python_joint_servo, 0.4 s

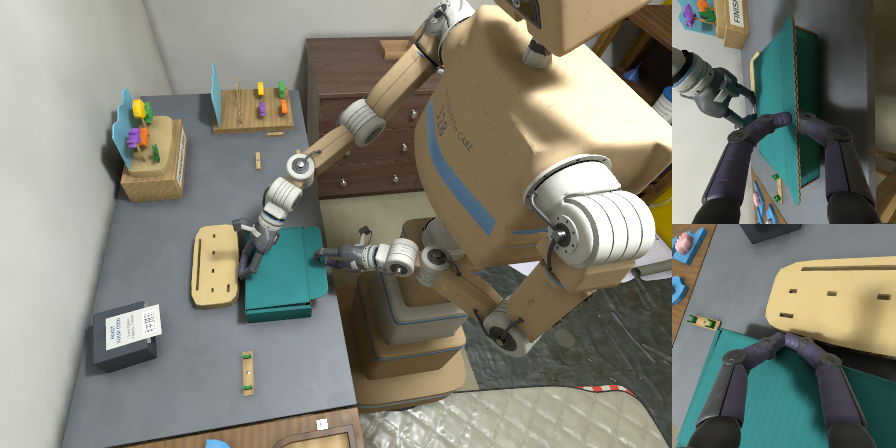R joints 37 -6 -37 44 -19 -30 141, 544 9 61, 52 44 -73, 23 -90 -37, 0, tips 0 -5 145, 0 6 146. L joints -5 8 -58 97 30 -27 15, 353 5 88, 77 -40 -50, -54 2 -84, 0, tips 0 14 147, 0 2 139. Torso joints 629. Base. Camera 442 512 926, -15 -58 -80, -98 16 7
right.servo_j([0.641, -0.105, -0.647, 0.760, -0.335, -0.530, 2.455])
right.gripper.move(0.000)
right.move_thumb(0.000, -0.005, 0.145)
right.move_index(0.000, 0.006, 0.146)
left.servo_j([-0.091, 0.148, -1.019, 1.688, 0.532, -0.477, 0.261])
left.gripper.move(0.000)
left.move_thumb(0.000, 0.014, 0.147)
left.move_index(0.000, 0.002, 0.139)
torso.move(0.629)
base.move(0.000, 0.000, 0.000)

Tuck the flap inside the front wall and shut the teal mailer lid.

right.servo_j([0.614, -0.100, -0.656, 0.792, -0.328, -0.551, 2.463])
right.move_thumb(0.000, 0.006, 0.140)
right.move_index(0.000, -0.013, 0.136)
left.servo_j([-0.061, 0.136, -1.000, 1.648, 0.513, -0.462, 0.288])
left.move_thumb(0.000, -0.021, 0.127)
left.move_index(0.000, 0.030, 0.121)
